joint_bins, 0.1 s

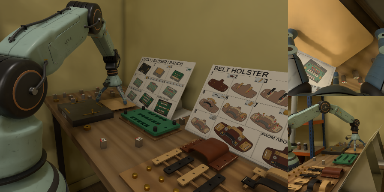R joints -45 51 64 -12 57 -45, 455 447 25, 7 -2 -100, -9 100 -3, 142, tips 0 -99 135, 87 50 134, -86 50 135. Torso joints 259. Base. Camera -19 -447 337, 59 76 -27, 80 -60 3

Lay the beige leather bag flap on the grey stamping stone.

131 123 137 129 123 125 255 128 128 128 128 128 128 128 128 128 128 128 128 128
